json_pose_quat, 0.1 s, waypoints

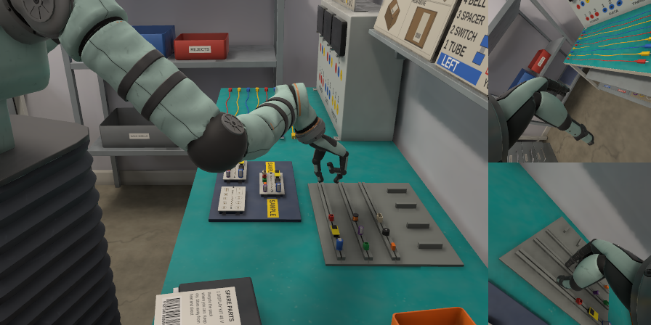R 376 -578 69, 1 5 -100, 36 -93 -4, 12, tips 12 22 104, 12 56 105, 5 37 62. L 554 82 255, 0 0 -100, -100 0 0, 81, tips 13 10 103, 18 -89 104, 3 -89 105. Base. Camera -493 -743 511, 84 35 -42, 38 -92 -2
{"right": {"position": [0.376, -0.578, 0.069], "rotation": [0.023, -0.983, -0.181, -0.007], "gripper": 0.012, "thumb": [0.012, 0.022, 0.104], "index": [0.012, 0.056, 0.105], "middle": [0.005, 0.037, 0.062]}, "left": {"position": [0.554, 0.082, 0.255], "rotation": [0.000, 0.707, -0.707, -0.002], "gripper": 0.081, "thumb": [0.013, 0.010, 0.103], "index": [0.018, -0.089, 0.104], "middle": [0.003, -0.089, 0.105]}, "base": [0.000, 0.000, 0.000]}

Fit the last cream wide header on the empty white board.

{"right": {"position": [0.348, -0.646, 0.069], "rotation": [0.015, -0.983, -0.180, -0.003], "gripper": 0.013, "middle": [0.006, 0.036, 0.061]}, "left": {"position": [0.553, 0.082, 0.255], "rotation": [0.000, 0.707, -0.707, -0.001]}, "base": [0.000, 0.000, -0.001]}
